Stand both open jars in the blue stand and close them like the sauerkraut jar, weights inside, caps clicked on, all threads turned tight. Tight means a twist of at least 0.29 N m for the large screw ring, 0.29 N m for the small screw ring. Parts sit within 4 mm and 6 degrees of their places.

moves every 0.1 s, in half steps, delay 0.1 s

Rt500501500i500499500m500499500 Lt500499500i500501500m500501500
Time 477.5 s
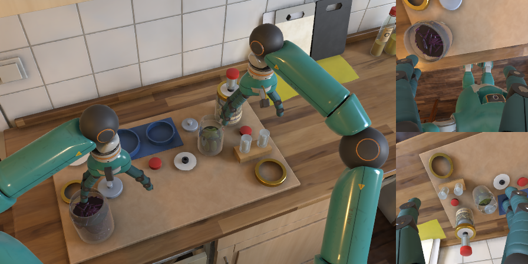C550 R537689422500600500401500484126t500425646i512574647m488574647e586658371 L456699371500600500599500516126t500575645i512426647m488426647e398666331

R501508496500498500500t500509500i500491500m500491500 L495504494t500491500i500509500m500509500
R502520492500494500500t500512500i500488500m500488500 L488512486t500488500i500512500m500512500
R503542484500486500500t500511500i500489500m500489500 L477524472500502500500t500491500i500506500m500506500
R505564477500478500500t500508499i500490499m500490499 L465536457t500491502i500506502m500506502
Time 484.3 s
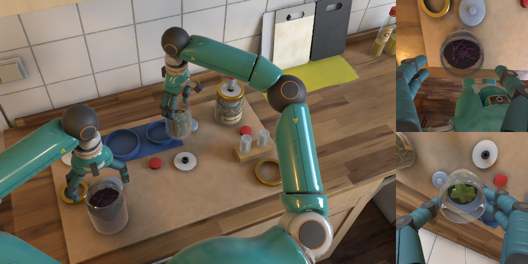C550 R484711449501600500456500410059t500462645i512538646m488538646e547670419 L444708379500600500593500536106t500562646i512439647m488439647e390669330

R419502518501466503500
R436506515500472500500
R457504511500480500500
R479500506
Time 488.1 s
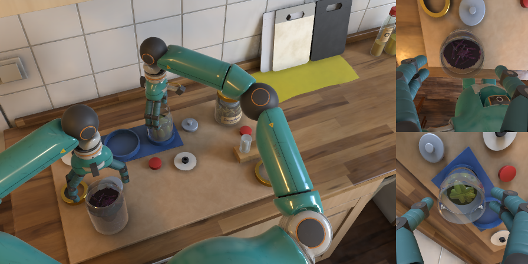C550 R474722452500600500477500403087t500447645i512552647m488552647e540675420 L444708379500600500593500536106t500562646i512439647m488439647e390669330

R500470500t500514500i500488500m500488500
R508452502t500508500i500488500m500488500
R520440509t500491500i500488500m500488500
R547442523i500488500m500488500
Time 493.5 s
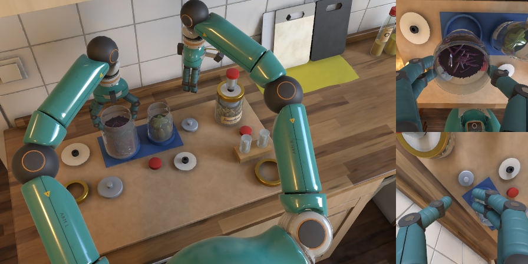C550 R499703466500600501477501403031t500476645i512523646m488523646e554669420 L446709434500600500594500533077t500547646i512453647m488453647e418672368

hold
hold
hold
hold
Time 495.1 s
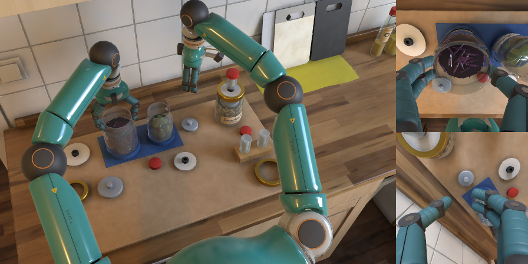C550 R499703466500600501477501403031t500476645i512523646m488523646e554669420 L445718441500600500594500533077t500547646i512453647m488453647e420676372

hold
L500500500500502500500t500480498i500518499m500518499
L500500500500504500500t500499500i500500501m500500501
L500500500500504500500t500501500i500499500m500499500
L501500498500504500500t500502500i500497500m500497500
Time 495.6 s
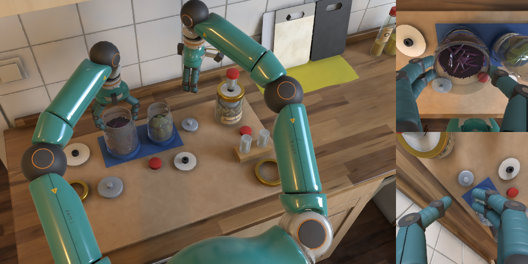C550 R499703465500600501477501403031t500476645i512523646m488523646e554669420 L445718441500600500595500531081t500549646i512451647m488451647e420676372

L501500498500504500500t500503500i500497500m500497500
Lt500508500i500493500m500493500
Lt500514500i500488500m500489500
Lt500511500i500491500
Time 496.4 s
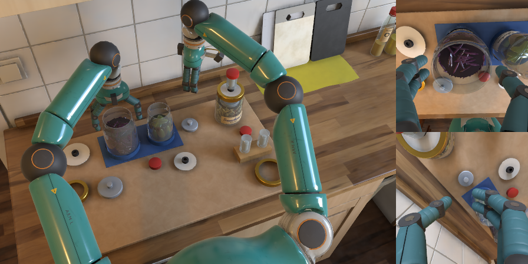C550 R499703465500600501477501403031t500476645i512523646m488523646e554669420 L445718441500600500596500529106t500562646i512440647m488439647e420677372

hold
hold
R499516497498498499500 L500484500t500490500i500507500m500508500
R497538497498496499500 L501468498t500487500i500511500m500511500
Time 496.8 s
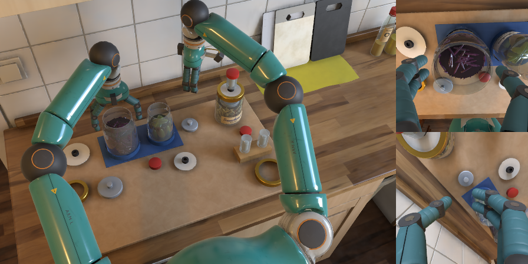C550 R499706465500600500478500402031t500476645i512523646m488523646e554670420 L445716441500600500596500529099t500558646i512443647m488443647e421676372

R495566496497492501500 L501454490i500511500m500511500
R494586494497488501500 L497454476t500493500i500511500m500511500
R492598491497486501500e524532518 L492472445i500511500m500511500e460474460
R492594493497488501500 L489498415t500496500i500511500m500511500
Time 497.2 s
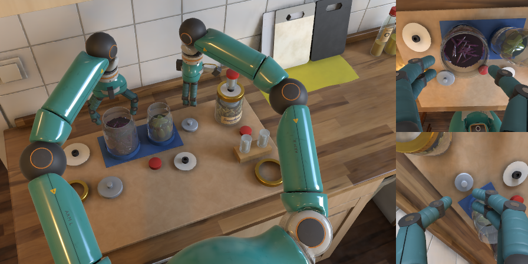C550 R498722464500600498485498401031t500476645i512523646m488523646e559676424 L444708435500600500596500529078t500549646i512454647m488454647e418671368

R492574493498492499500 L485520401499498502500t500494500i500511500m500512500
R495548494500494500500 L487534401t500492500i500512500m500512500
R499522497 L489550408t500492500i500512500m500512500
R500506500 L491562417498500499500t500491500i500512500m500512500
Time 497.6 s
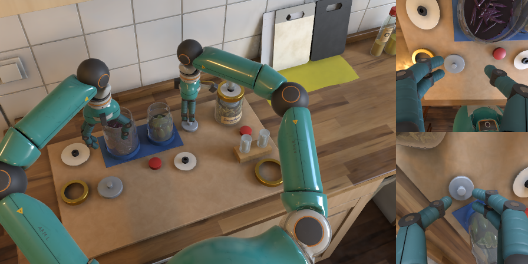C550 R497733463500600498490498401031t500476645i512523646m488523646e561680426 L442715414499600501595501530057t500542646i512468647m488468647e401672353

L492574432497500501500t500489500i500506500m500506500e455522456
L493580449t500488500i500505500m500505500e466522468
L496566472t500494500m500501500e478520483
L497546489498500499500t500497499i500505499m500505499
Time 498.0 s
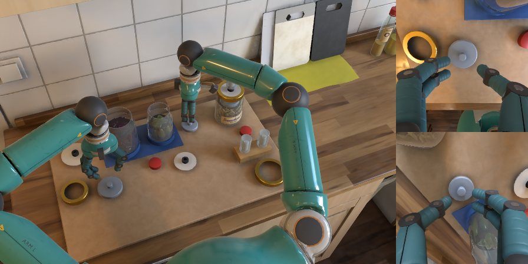C550 R497733463500600498490498401031t500476645i512523646m488523646e561680426 L440731403498600500595502530038t500530646i512475647m488475647e393677345

L499522497t500496500i500501500m500501500
Lt500496499i500502499m500502499
Lt500494499i500503499m500503499
Lt500499500i500500499m500501500
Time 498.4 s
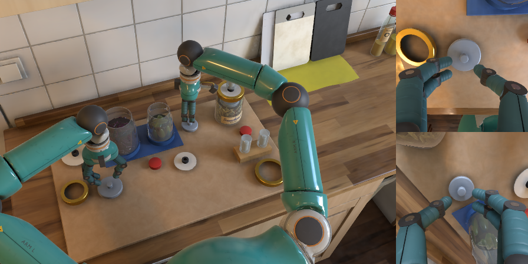C550 R497733463500600498490498401031t500476645i512523646m488523646e561680426 L440734402498600499595502530031t500526645i512478646m488478646e393678346

Lt500499500i500499500m500499500
Li500498501m500498501
R499506502t500505500i500496500m500496500
R499520504
R499530504t500505500i500496500m500496500
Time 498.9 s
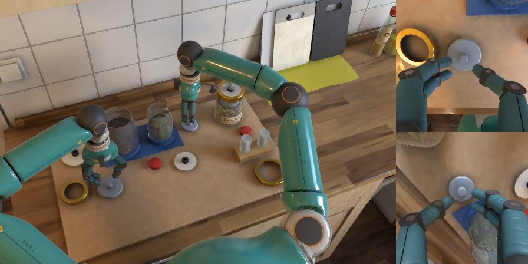C550 R497735463500600498490498401025t500479645i512521646m488521646e561681426 L440734402498600499595502530032t500525645i512477647m488477647e393678346

R499534502t500505500i500496500m500496500
R500530500t500505500i500496500m500496500
R502526501t500505500i500496500m500496500
R502518501t500505500i500495500m500496500
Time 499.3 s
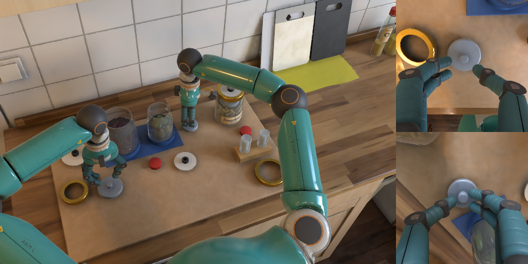C550 R497742463500600498490498401014t500485645i512516646m488516646e561684428 L440734402498600499595502530032t500525645i512477647m488477647e393678346

Rt500505500i500496500m500496500
R500502500t500505500i500495500m500496500
Rt500501500i500499500m500501500
Rt500503498i500498499m500498499
hold
Rt500504499i500496499m500496499
hold
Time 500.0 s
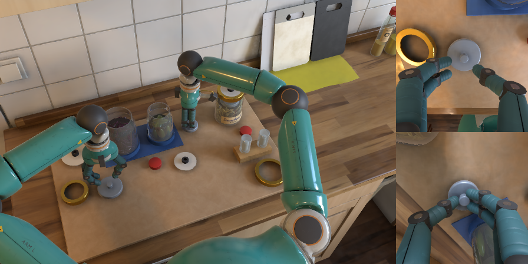C550 R497743464500600498490498401009t500488645i512514647m488514646e562684428 L440734402498600499595502530032t500525645i512477647m488477647e393678346

hold
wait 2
R500492500
R500480500
R498458499
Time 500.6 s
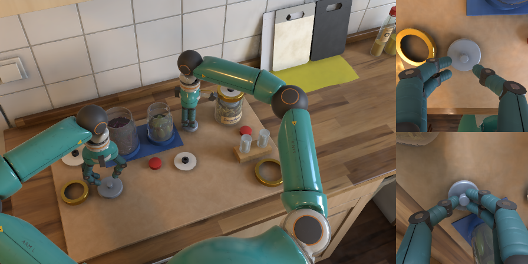C550 R497741464500600498490498401009t500488646i512514647m488514646e561684427 L440734402498600499595502530032t500525645i512477647m488477647e393678346

R496440499
R490420497
R485404495
R474398490
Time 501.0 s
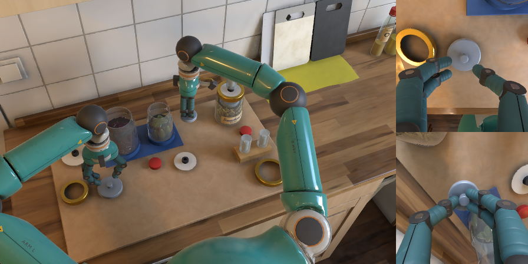C550 R494722463500600498490498401009t500488646i512514647m488514646e557678425 L440734402498600499595502530032t500525645i512477647m488477647e393678346

R463404484
R446420479
R429440473
R416474467
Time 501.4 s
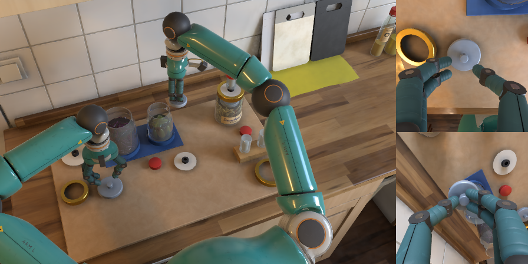C550 R484707459500600498490498401009t500488646i512514647m488514646e541672418 L440734402498600499595502530032t500525645i512477647m488477647e393678346

R416504467
R436518476
R461518485
R483510495 L502500501
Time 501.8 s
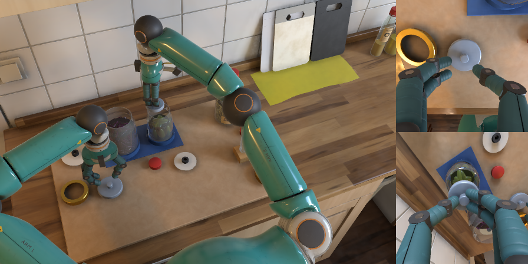C550 R469709453500600498490498401009t500488646i512514647m488514646e527674413 L440734402498600499595502530032t500525645i512477647m488477647e393678346

R496504499
hold
R500500500
R500500500
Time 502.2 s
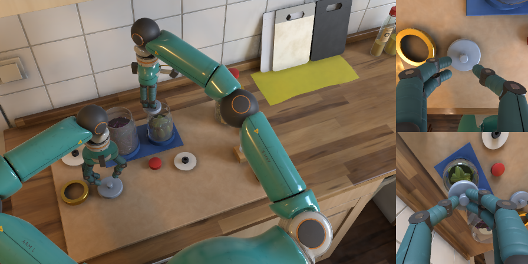C550 R469709453500600498490498401009t500488646i512514647m488514646e527675413 L440734402498600499595502530032t500525645i512477647m488477647e393678346

R508504501
R518510504
R524518503e541492517
R520524502
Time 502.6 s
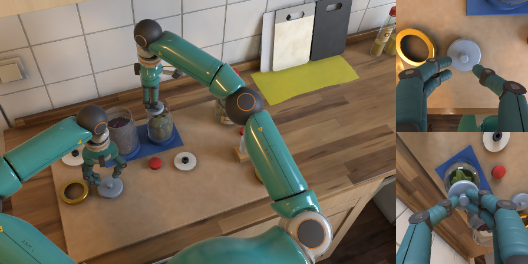C550 R473713453500600498490498401009t500488646i512514647m488514646e533674416 L440734402498600499595502530032t500525645i512477647m488477647e393678346

R510526501
R504526501
R500522500
R500516500
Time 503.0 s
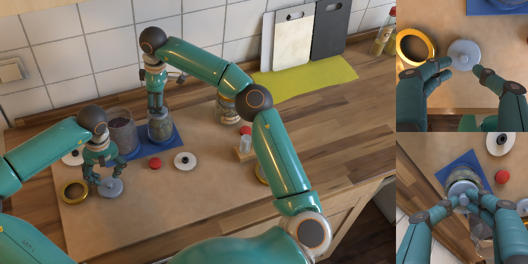C550 R473717453500600498490498401009t500488646i512514647m488514646e537675418 L440734402498600499595502530032t500525645i512477647m488477647e393678346

R500508500
hold
hold
Ri500498499m500499500
Rt500501500i500499500
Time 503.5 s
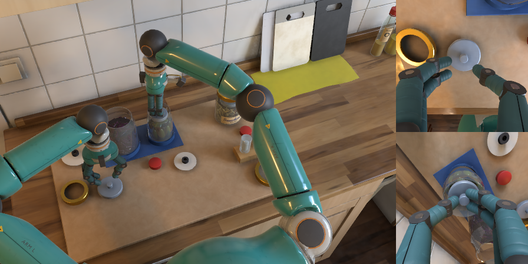C550 R473718453500600498490498401009t500488646i512514647m488514646e537675419 L440734402498600499595502530032t500525645i512477647m488477647e393678346

Rt500499500i500501500m500501500
Rt500498500i500502500m500502500
Rt500497500i500503500m500503500
hold
